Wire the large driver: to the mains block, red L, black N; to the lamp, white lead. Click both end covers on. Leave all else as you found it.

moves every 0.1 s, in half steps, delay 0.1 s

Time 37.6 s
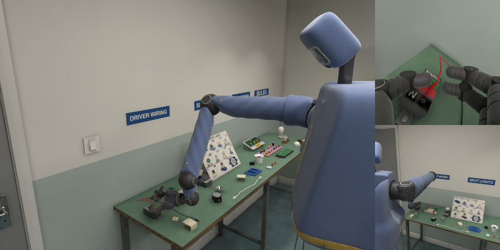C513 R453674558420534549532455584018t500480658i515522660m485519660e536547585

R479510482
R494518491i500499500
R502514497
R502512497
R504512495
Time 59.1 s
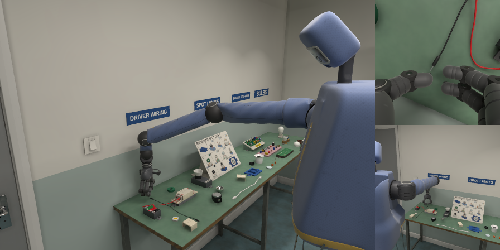C513 R441686601500600500474500403014t500481658i515517660m485517660e543559593

R533530490
R519526492500502500500
R506520495
hold
hold
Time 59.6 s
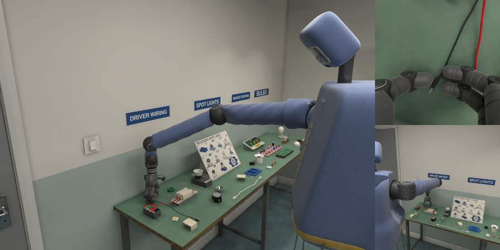C513 R448694600500600500472500404014t500481658i515517659m485517660e548563597

R501500498
Ri500501501
Ri500501502
hold
Rt500501500m500499500
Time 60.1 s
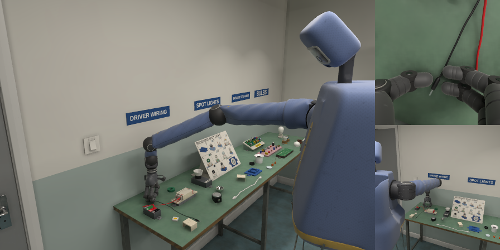C513 R448694600500600500472500404014t500481658i515517659m485517660e548563597

Rt500505500i500496501m500495500
hold
Rt500504500i500496501m500495500
Rt500504500i500496501m500495500
Ri500496501m500495500
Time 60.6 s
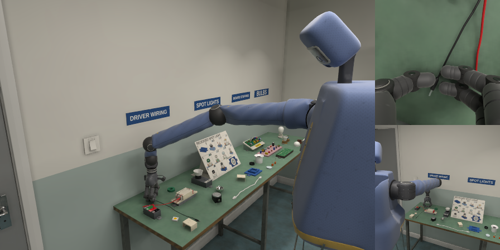C513 R448694600500600500472500404005t500485658i515514659m485513660e548563597

Rt500503500i500496501m500495500
Rt500499500i500496501m500495500
Ri500496501m500501500
Ri500496501
Ri500496501m500502500
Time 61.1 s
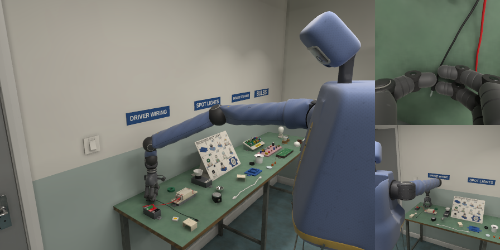C513 R448694600500600500472500404000t500486659i515509659m485508660e548563597

Ri500496501
Ri500496501
Rt500502499i500501500m500498499
Rt500504498i500500499m500497498
hold
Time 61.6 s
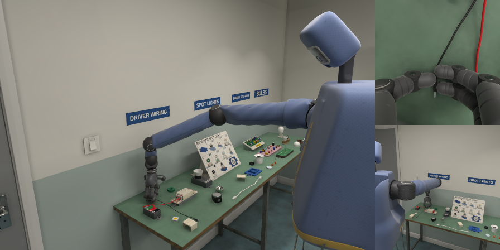C513 R448694600500600500472500404000t500486659i515505659m485510660e548563597

Rm500497499
hold
hold
R502462497t500504498i500499500m500497499
R502424497t500506497i500497499m500495498
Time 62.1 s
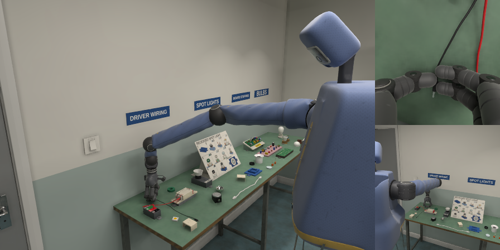C513 R448694600500600500472500404000t500487658i515505658m485509660e548563597

R501394498t500507496i500496498m500494497e506440512
R504388498i500496498
R501384496
R501386496t500505497i500498500
R501386498t500503499i500500501m500496499e498420493
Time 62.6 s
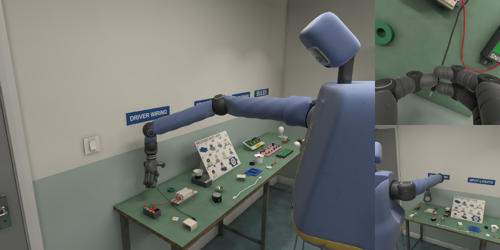C513 R448670600499600500472500404000t500489658i515503658m485508660e552548602

R501386498t500502499i500501501m500497499e497416490
R501382496500504500500e498418489
R502386497502510501500e504424491
R504392498504524508500e524434505
R505394496505538514500e540450520
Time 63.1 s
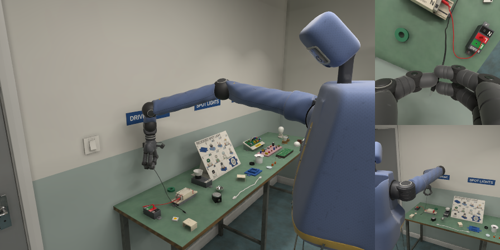C513 R448640600498600501469500405000t500489659i515504659m485508660e555525603

R507398498504548518500e549444522
R507400498503552522500e552442521
R508400496503554522500
R509400494502554524500
R508402496501552526500
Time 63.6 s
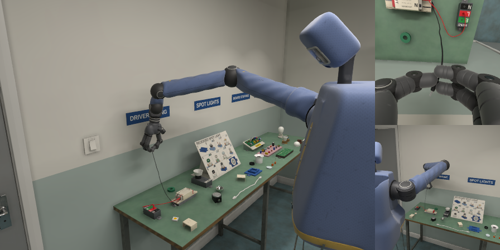C513 R449616600484598508436495423000t500489659i515504659m485508660e570509610

R508400499499552524500
R510402497498552526500
R512414494497552528500
R517468488493550530500
R517528478489548532500
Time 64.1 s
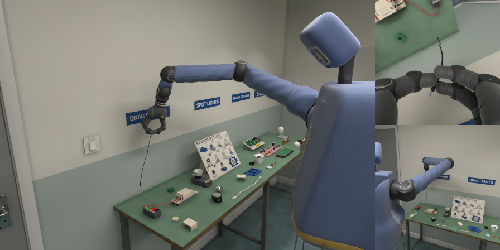C513 R451588600466592520409474467000t500489659i515504659m485508660e582503615

R513570470488548533500
R506586462488548533500
R502590457486546535500e500562517
R503588452485544536500
R504584451482542537500
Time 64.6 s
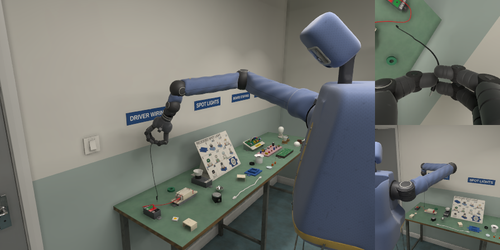C513 R453604593451582530417446512000t500489659i515504659m485508660e586517622

R507584448480540540500
R505582446480538540500e488576506
R504578448480536537500
R501556458484526528500
R502534471488514519500e506572509
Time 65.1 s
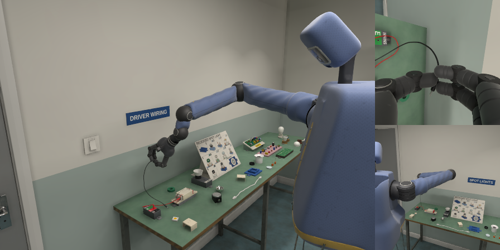C513 R454626580437568537451428549000t500489659i515504659m485508660e581535623

R501520478492508514500e520596513
R503520482493508512500e523612510
R502520484494510511500e518614506
R500520483494510511500e517606500
R502522481493510512500e521596498
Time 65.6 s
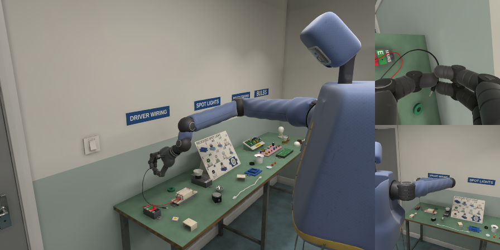C513 R454634575433563539467427560000t500489659i515504659m485508660e583559624

R502534471490514520500e525598496
R503548462484518528500e532590494
R502558457482520531500e532576497
R504554458482520531500e524540501
R504550461483518530500
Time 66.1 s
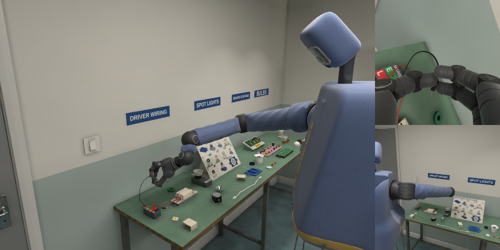C513 R453645568428555542490432572000t500489659i515504659m485508660e588584621

R503546462484514528500
R502546464484514528500
R502546467482514527500
R503546470484514525500
R506548475484514525500
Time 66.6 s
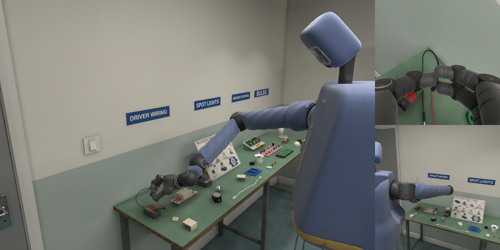C513 R454659559422543546518445582000t500489659i515504659m485508660e579576619

R514552481484512525500
R518548489486510522500
R515528496
hold
R504500501500502500500
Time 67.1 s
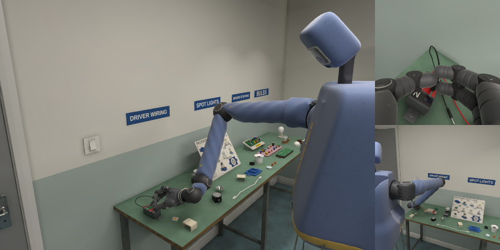C513 R456670555419534548535461585000t500489659i515504659m485508660e556561605

hold
R501498496
hold
hold
R501498496
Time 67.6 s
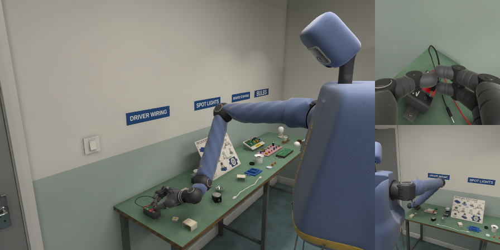C513 R457671555420534549536461585000t500489659i515504659m485508660e556562605

hold
hold
hold
hold
hold
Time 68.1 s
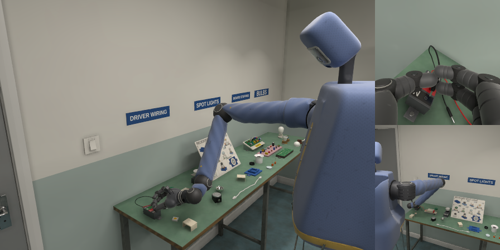C513 R457671555420534549536461585000t500489659i515504659m485508660e556562605

hold
hold
hold
hold
hold
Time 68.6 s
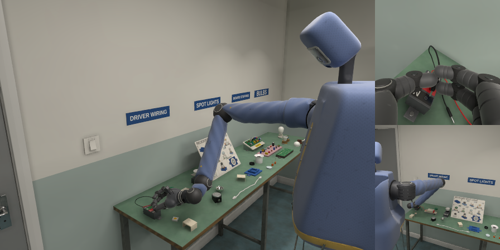C513 R457671555420534549536461585000t500489659i515504659m485508660e556562605

hold
hold
hold
hold
hold
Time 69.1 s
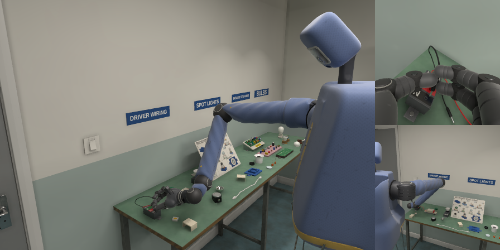C513 R457671555420534549536461585000t500489659i515504659m485508660e556562605

hold
hold
hold
hold
hold
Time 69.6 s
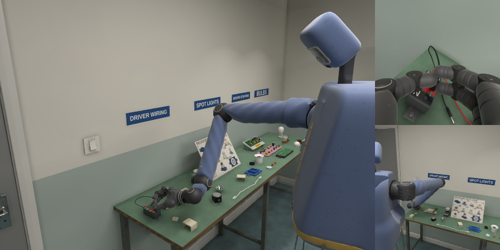C513 R457671555420534549536461585000t500489659i515504659m485508660e556562605

hold
hold
hold
hold
hold
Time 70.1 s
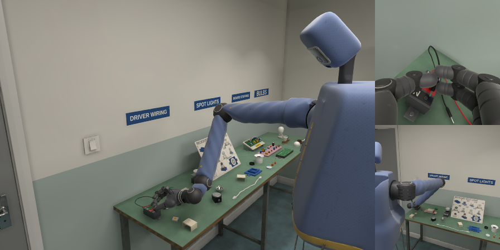C513 R457671555420534549536461585000t500489659i515504659m485508660e556562605

hold
hold
hold
hold
hold
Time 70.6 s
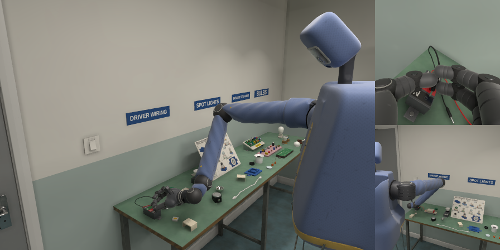C513 R457671555420534549536461585000t500489659i515504659m485508660e556562605

hold
hold
hold
hold
hold
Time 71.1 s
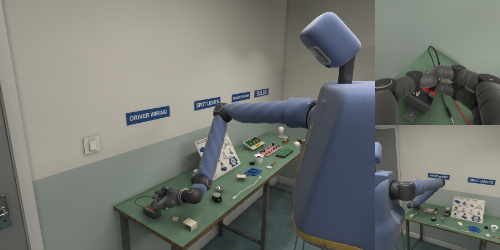C513 R457671555420534549536461585000t500489659i515504659m485508660e556562605

hold
hold
hold
hold
hold
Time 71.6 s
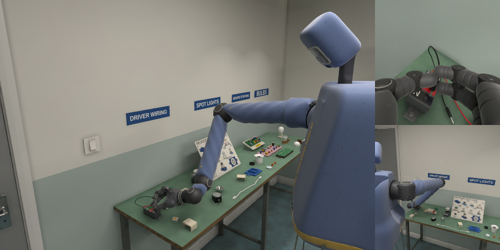C513 R457671555420534549536461585000t500489659i515504659m485508660e556562605

R505464506e534506525
R511430518e562504547
R516408529e584508561
R519402532e594518561
R519400534e606532559
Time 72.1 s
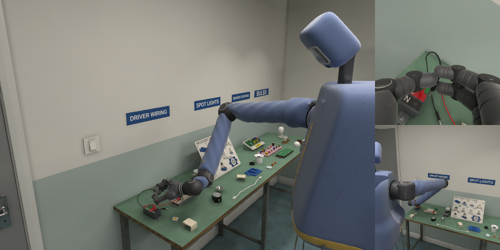C513 R458659559420535549536461585000t500489659i515504659m485508660e566563613

R519402534e612542554
R519402532e610542547
R517406530e608548539
R515420526e595550526
R513436522e581552516
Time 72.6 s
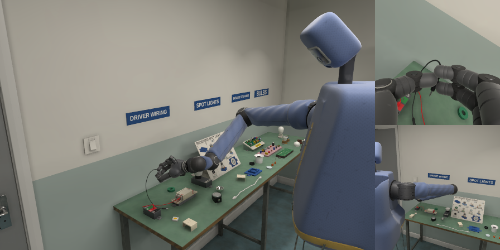C513 R463634568420535549536461585000t500489659i515504659m485508660e595574627

R511446518
R511446516
R510450517
R508456516
R508456516
